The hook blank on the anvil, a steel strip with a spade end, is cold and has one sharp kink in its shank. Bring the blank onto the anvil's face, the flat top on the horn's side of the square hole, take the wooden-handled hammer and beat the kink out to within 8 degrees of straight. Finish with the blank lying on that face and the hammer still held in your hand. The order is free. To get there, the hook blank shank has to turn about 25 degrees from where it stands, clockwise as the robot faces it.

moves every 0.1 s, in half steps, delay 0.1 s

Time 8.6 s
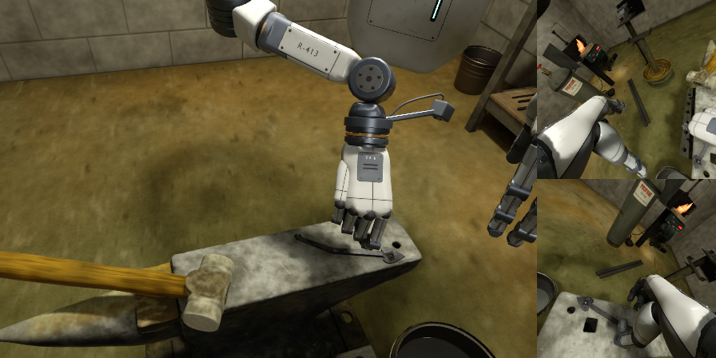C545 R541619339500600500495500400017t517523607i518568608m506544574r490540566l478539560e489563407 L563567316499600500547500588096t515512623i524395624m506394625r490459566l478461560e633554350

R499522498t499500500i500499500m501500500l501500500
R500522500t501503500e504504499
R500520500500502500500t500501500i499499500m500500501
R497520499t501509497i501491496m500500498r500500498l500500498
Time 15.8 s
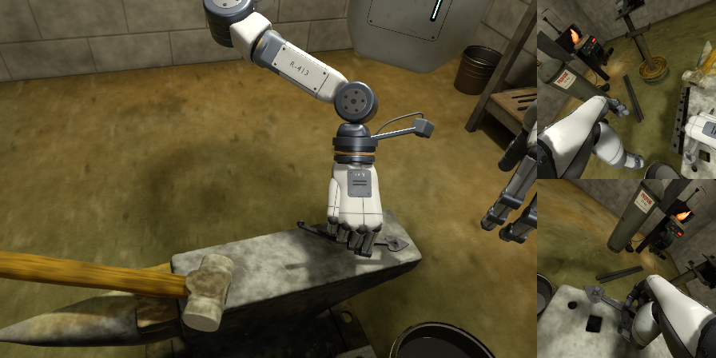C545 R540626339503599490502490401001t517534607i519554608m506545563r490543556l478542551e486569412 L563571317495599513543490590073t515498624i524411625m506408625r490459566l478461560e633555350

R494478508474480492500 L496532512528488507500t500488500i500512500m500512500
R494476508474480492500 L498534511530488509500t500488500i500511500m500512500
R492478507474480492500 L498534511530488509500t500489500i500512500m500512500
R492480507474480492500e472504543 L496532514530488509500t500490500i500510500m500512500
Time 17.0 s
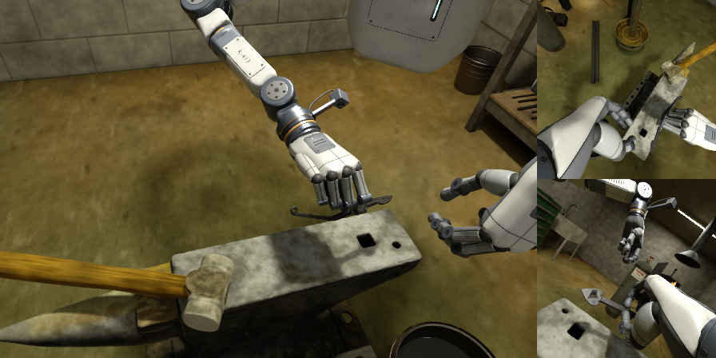C545 R536613343535576444536435433000t517534607i520553609m506545563r490543556l478542551e475579440 L558591328467565568527438573018t516469623i523437624m506435624r490460565l479461559e632567354

R489486506474480492500 L491528516530488509500t499505501i500496501m501498501r500500501l500500501
R489488506474480492500 L489528516530488509500t499508503
R489488506474480492500 L488526515528490507500i501494502r500500502l500500502
R490490508474480492500 L488526515530488507500t500504501m500498501r500500501
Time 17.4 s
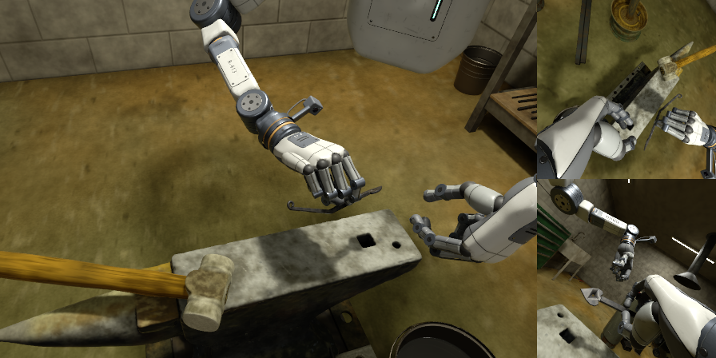C545 R534610344547562437541421453000t517534607i520553609m506545563r490543556l478542551e479586445 L555596332458546578526424560024t515472624i523433625m507434625r490460566l479461560e631572356

R490490508473480490500 L487526517530488509500
R489490506474480492500 L487526517530488509500
R487490506474480492500 L485524518530488509500
R487492506477482493500 L485524518530488509500
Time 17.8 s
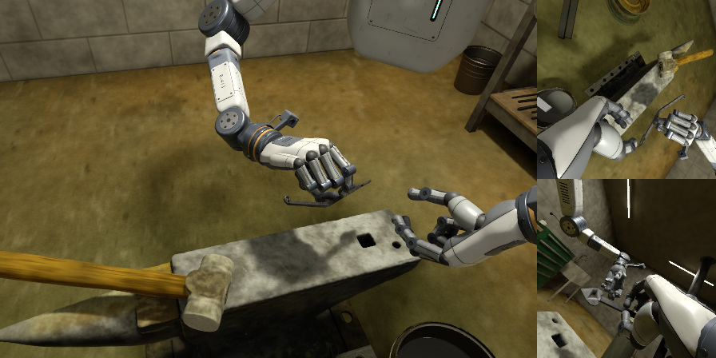C545 R532607345560546435541412476000t517534607i520553609m506545563r490543556l478542551e483589443 L552601336448524582527413543025t515473624i524433626m506433625r490460566l478461559e630577358

R491492505478484492500 L485524518530488509500
R495494504484486495500 L484522520530490509500
R494496502489490498500 L484520520528490509500
L481520519528488509500
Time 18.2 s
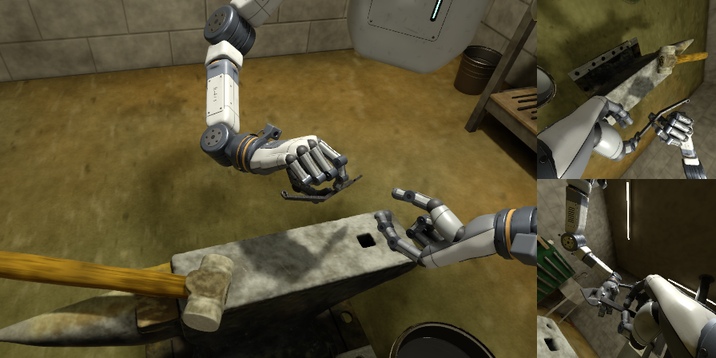C545 R531606346568535436539408492000t517534607i520553609m506545563r490543556l478542551e486590438 L548605340440502580530408524025t515473624i524433626m506433625r490460566l478461559e628583361

L481520519530488509500
L481520519530488509500
L480518522530488509500
L479516520528490507500
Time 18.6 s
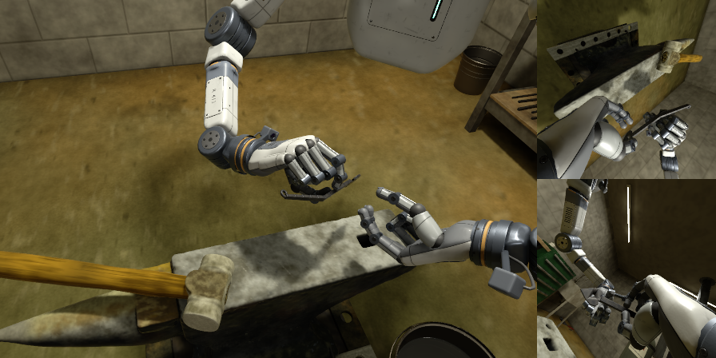C545 R531605346569535436539408492000t517534607i520553609m506545563r490543556l478542551e486590438 L544608344434480572535406505025t515473624i524433626m506433625r490460566l478461559e626588366

L482514517525492506500
L486510513519492506500
L491506510514494504500
L494504506
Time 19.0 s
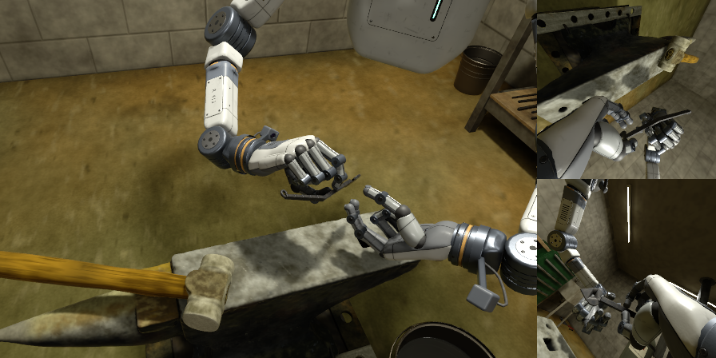C545 R531605346569535436539408492000t517534607i520553609m506545563r490543556l478542551e486590438 L540610347431466564538408493025t515473624i524433626m506433625r490460566l478461559e624592369

hold
hold
hold
Rt501506496i502489492 L499500503499500503500t500497499i500503499m500502499
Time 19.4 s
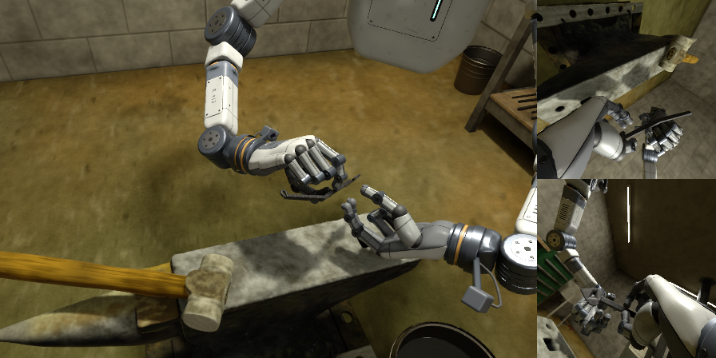C545 R530605346569535436539408492000t517534607i520553609m506545563r490543556l478542551e486590438 L540610347431466564538408492025t515473624i524433626m506433625r490460566l478461559e624592369

L494500508497502503500t501491499i500505499m500504499r500499498l501500499
L490500514496502506500t500496499i500503499m500502499r500499500l501500500
L486498515494504508500t501492498i499504499m500504499r500500498l501500499
L484498516494504508500t499504501i500498501m500499501r500500501l500500501
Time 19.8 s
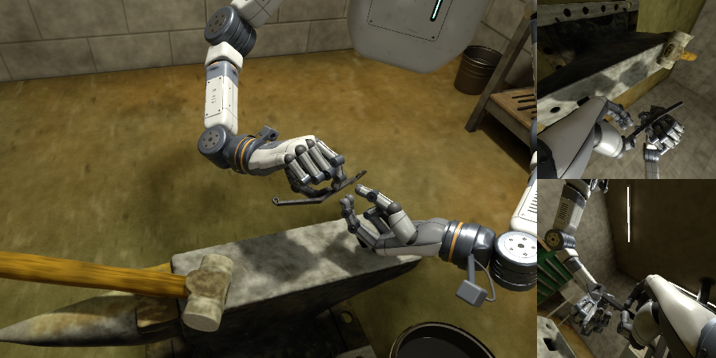C545 R530605346569535436539408492001t518533607i519553608m506545563r490543556l478542551e486590438 L538610350434465566542410494015t516467623i523437625m506436624r490459565l479461559e623593370

L484498516494504506500
L488500515496502506500
L492500509497502505500
L496500506
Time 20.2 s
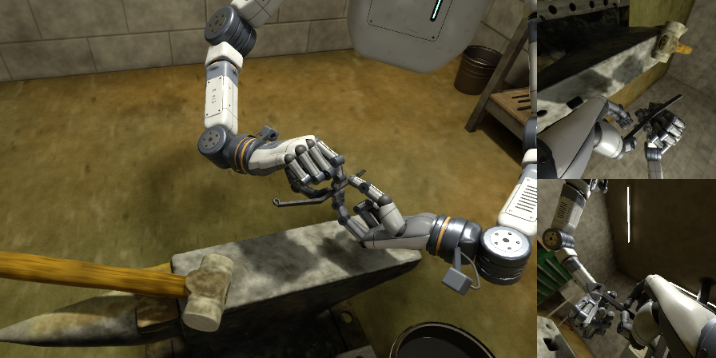C545 R531606346569535436539408492001t518533607i519553608m506545563r490543556l478542551e486590438 L536609353437464569546411496021t515471624i524435626m506435625r490460566l479461560e622594371

L499500503498500501500
hold
hold
hold
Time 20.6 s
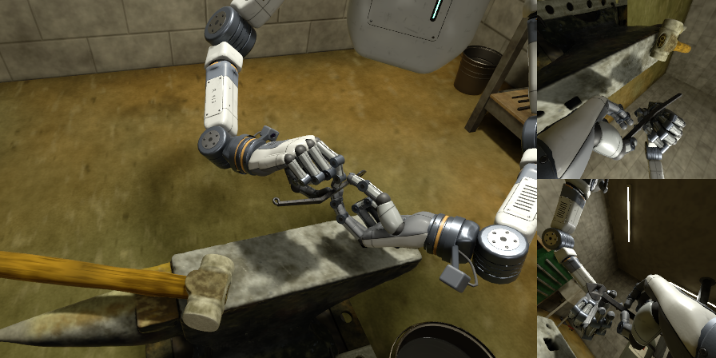C545 R530606346569535436539408492001t518533607i519553608m506545563r490543556l478542551e486590438 L535609353437465569547412497021t515471624i524435626m506435625r490459566l479461560e622595371

Lt500499500i500506500m500505500
hold
Li500507500m500505500
Li500507500m500506500
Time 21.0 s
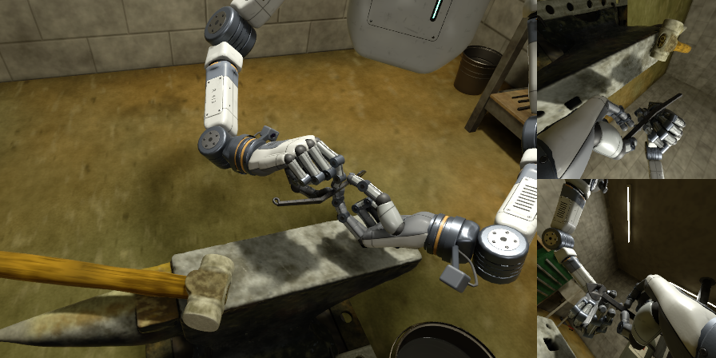C545 R531606346569535436539408492001t518533607i519553608m506545563r490543556l478542551e486590438 L535609353437465569547412497016t515471625i524441626m506440625r490459566l479461560e622595371

Li500507500m500505500
Li500507500m500506500
Li500505499m500506500
Rt499507495 Lt500494499i499504498m500502499
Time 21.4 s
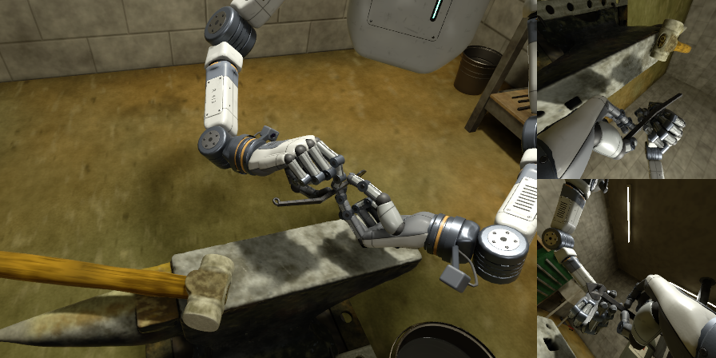C545 R531605346569535436539408492001t518533607i519553608m506545563r490543556l478542551e486590438 L535609353437465569547412497010t515472625i524447626m507446626r490459566l479461560e622595371

Lt501484496i498508497m499505497r500500498l500500498
Lt502475491i497511495m499507494r500500497l501500497
Lt503475491i496514494m499508495
Lt503476491i495517493m499510495r500500497l501499497
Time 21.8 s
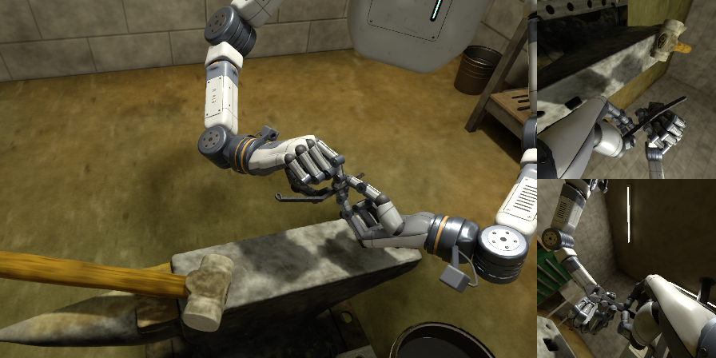C545 R531605346569535436539408492001t517534607i519553608m506545563r490543556l478542551e486590438 L535610353437465569546412497004t515467624i524447626m506448624r490460563l479461557e622595371

Lr500500497
R500500500499500498500 Ll500500498
Lr500500497l500500498
hold
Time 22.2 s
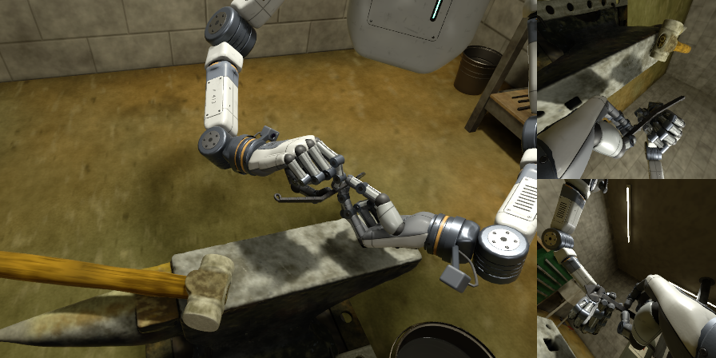C545 R531605346569534436538408492001t518533607i519553608m506545563r490543556l478542551e486590438 L535609353437465569547412497004t515467624i519448626m505449624r490460560l479460555e622595371

Lt502476491r500499497l500499498
hold
hold
Rt499503498i501494497 Lt501476490r500499498l500499498
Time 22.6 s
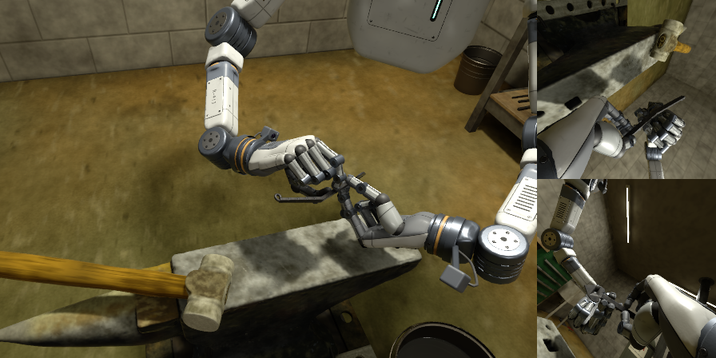C545 R531605346569534436538408492001t518533607i519553608m506545563r490543556l478542551e486590438 L535609353437465569547412497004t515467624i519448626m505449624r490459558l478459553e622595371

Rt501500500i500499500
Rt500498500i500502500
Rt500495501i499505500 Lt501476491r499499499
Rt498489499i498514499m500500502r500499502l500499501
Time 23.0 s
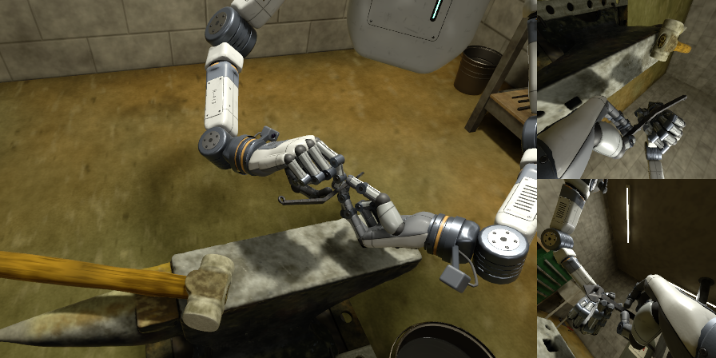C545 R531605346569534436538408493003t518532607i519555608m506545563r490543556l478542551e486590438 L535610353437465569547412497004t514467624i519448626m505449624r490458556l478458551e622595371

Rt498488500i498514499m500498507r501497504l501498505
Rt499494500m500498507r500499505l500499504
Rt500501500m500499508r500499503l501498504
Rm500500505r500501504l501499504
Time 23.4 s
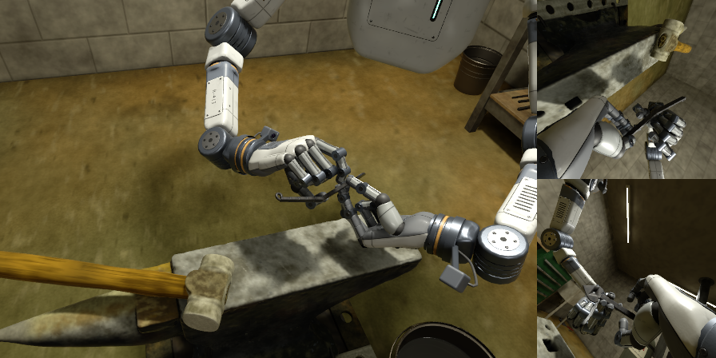C545 R531605346569534436538408493018t516522607i517569608m506543570r490541560l478540555e486590438 L535610353437465569547412497004t514467624i519448626m505449624r490458556l478458551e622595372

Rm500500504l501499504 Lt500477492i501517493r500499500
R497500503r500501503l500501503
R494498506r500500502l500500502
R489494510l500500501 Lt500476491i502518492
